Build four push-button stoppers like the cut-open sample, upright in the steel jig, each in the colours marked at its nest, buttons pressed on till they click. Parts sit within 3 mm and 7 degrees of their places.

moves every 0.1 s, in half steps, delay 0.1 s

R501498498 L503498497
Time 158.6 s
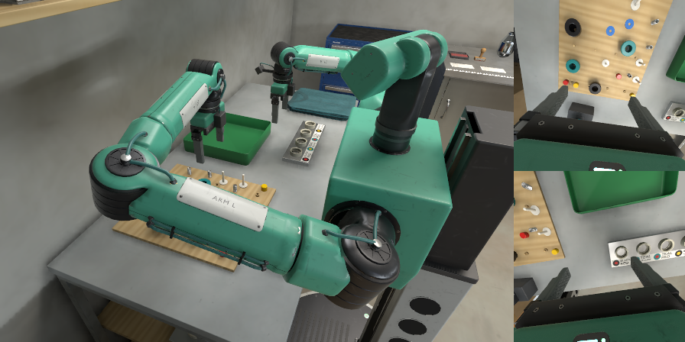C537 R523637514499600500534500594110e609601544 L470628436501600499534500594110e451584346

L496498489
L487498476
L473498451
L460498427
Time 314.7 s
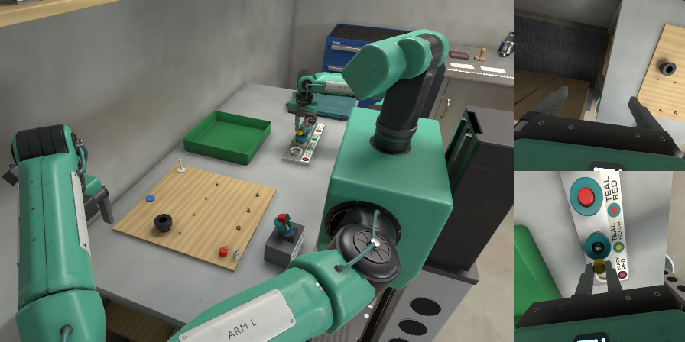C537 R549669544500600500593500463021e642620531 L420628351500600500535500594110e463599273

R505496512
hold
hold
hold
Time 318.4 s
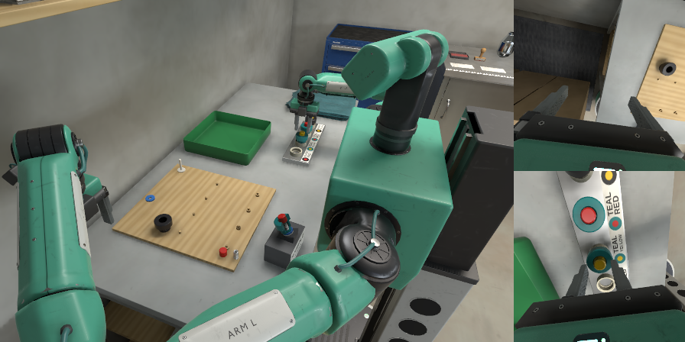C537 R550671547500600500593500463041e642620531 L420628351500600500535500594110e463599273

R458498470
R434498455
R417498443
R408498436
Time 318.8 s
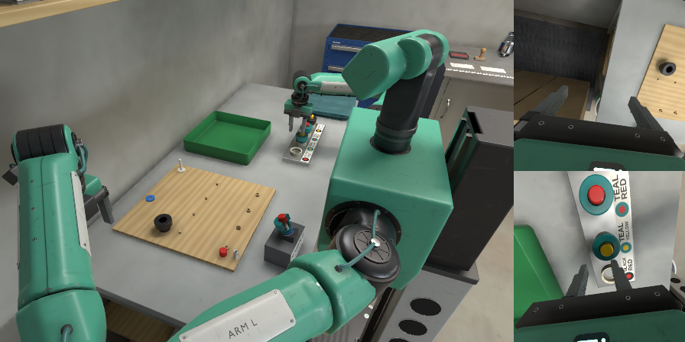C537 R539671540500600500593500463041e630616538 L420628351500600500535500594110e463599273

R406498434
R409498437
R409498437
R407498437e384472520
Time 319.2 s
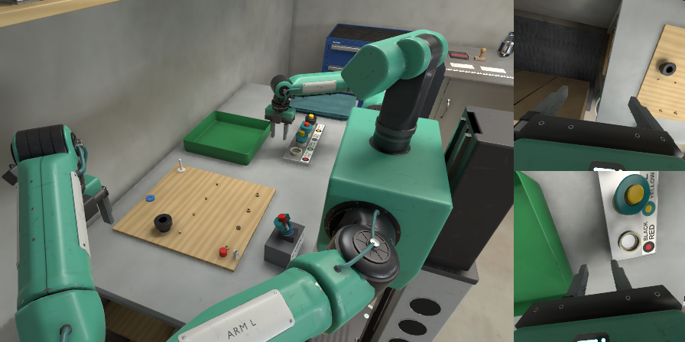C537 R519671526501600500593499463041e608612545 L420628351500600500535500594110e463599273

R407498437e379468513
R407496437
R409498437
R408498438
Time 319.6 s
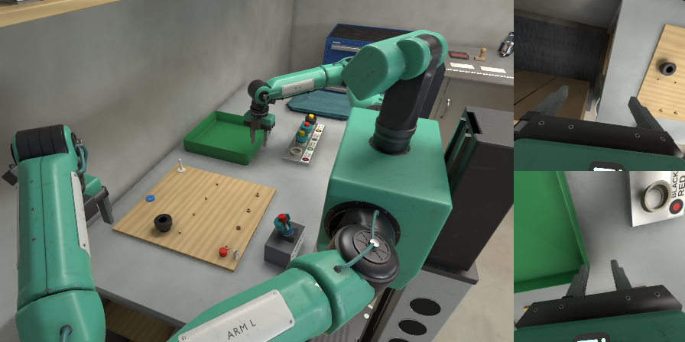C537 R499671513501600500593499463041e583606546 L420628351500600500535500594110e463599273

R408498438
R407498437
R407498437e387486470
R408498436
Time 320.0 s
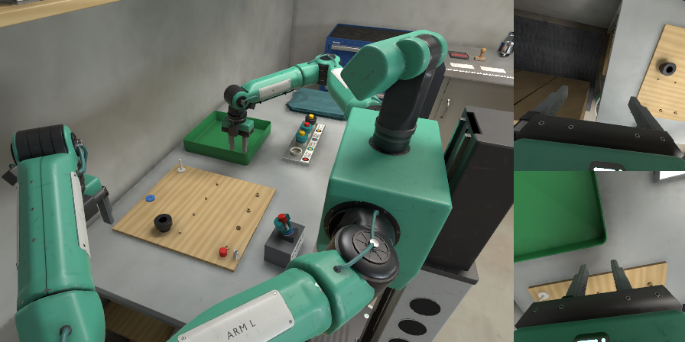C537 R479671500501600500593499463041e558604542 L420628351500600500535500594110e463599273

R407498437
R408498438
R408498438
R408498438
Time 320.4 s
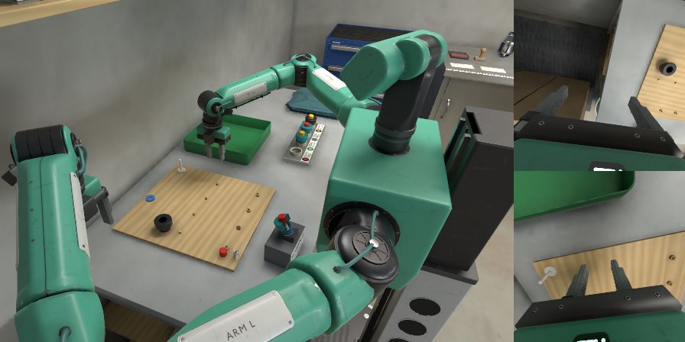C537 R459671486501600500593499463041e536603532 L420628351500600500535500594110e463599273

R408498438e406502434
R408498438e411498428
R410500440502500501500e414504422
R408498438
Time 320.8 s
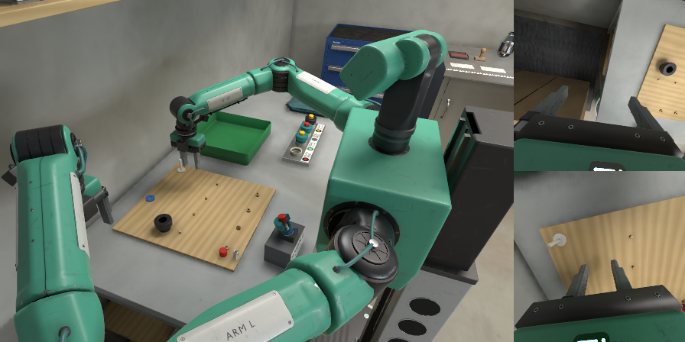C537 R437671471501600500593499463041e517603517 L420628351500600500535500594110e464599273

R408498438
R408498441500500503500
R410498442
R426500451
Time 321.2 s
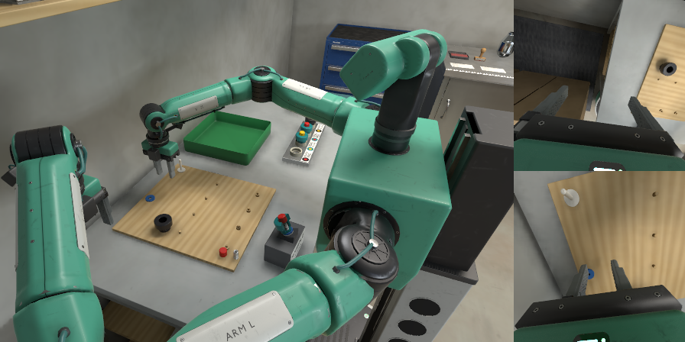C537 R419671460501600500593499462041e502606497 L420628351500600500535500594110e464599273

R446502465
R472508484
R491514498
R502512504
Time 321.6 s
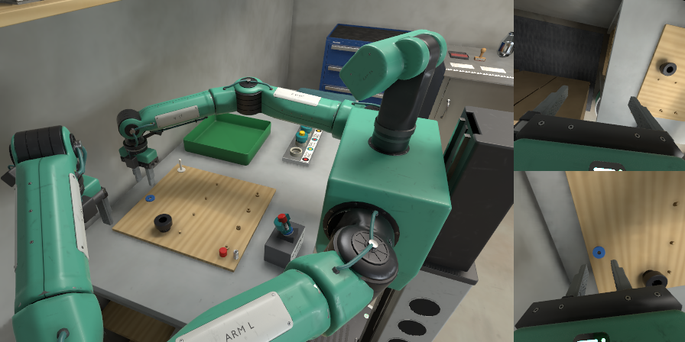C537 R409672453501600500593499463041e496609487 L420628350500600500535500594110e464599273

hold
hold
hold
hold
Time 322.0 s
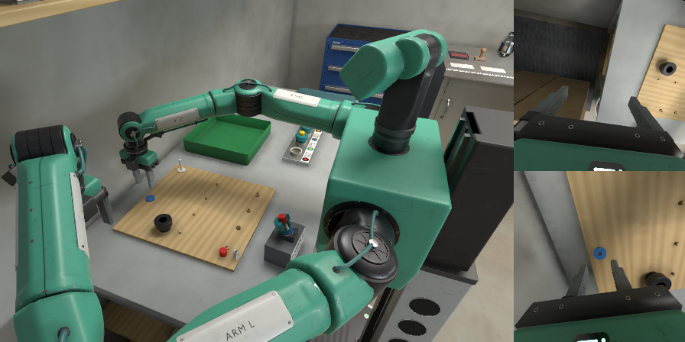C537 R409674453500600500593500463041e496609487 L420628351500600500535500594110e464599273

hold
R505498504
hold
R505496504
hold
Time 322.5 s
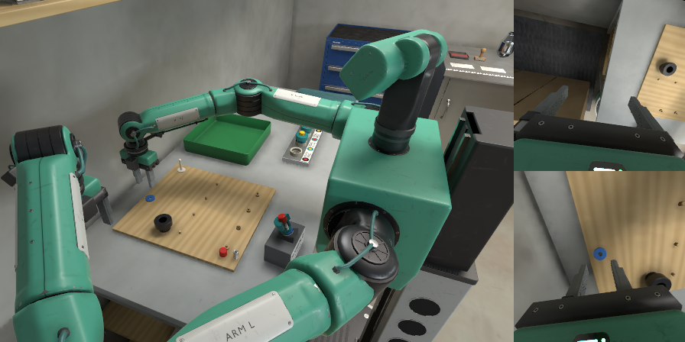C537 R410674454500600500593500463041e497609488 L420628351500600500535500594110e464599273

hold
R504526498
R506554500
R506568500
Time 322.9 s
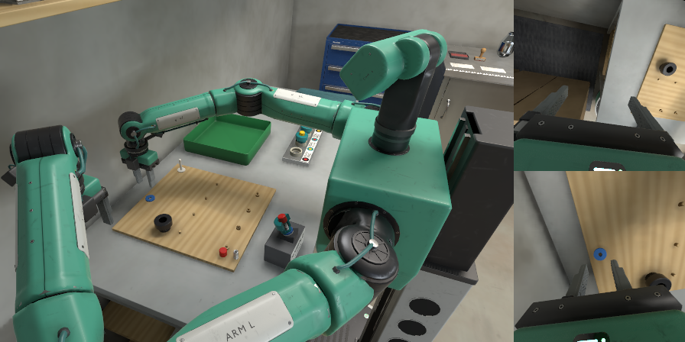C537 R410677453500600500593500463041e496612488 L420628351500600500535500594110e464599273

R504562501
R503544500
R503526503
R503510503
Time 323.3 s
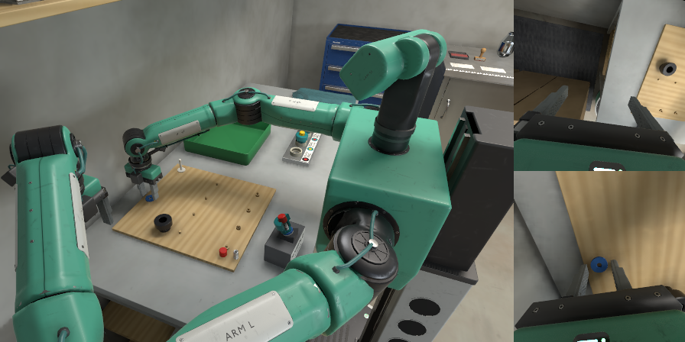C537 R410689453500600500593500463041e496617487 L420628351500600500535500594110e464599273

hold
hold
R503498500500500500486
hold
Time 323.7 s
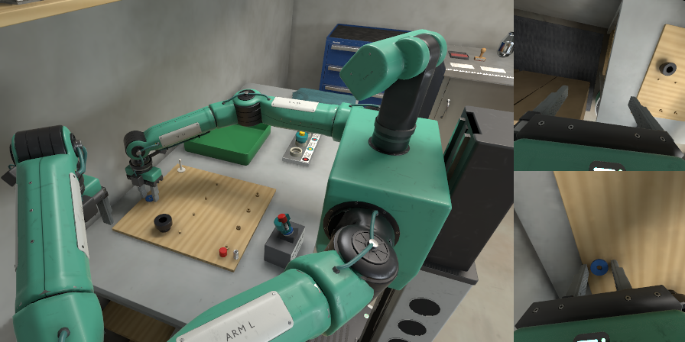C537 R410690454500600500593500463040e496618487 L420628351500600500535500594110e464599273

hold
hold
R503494503
R503476503500500500496
R503454505
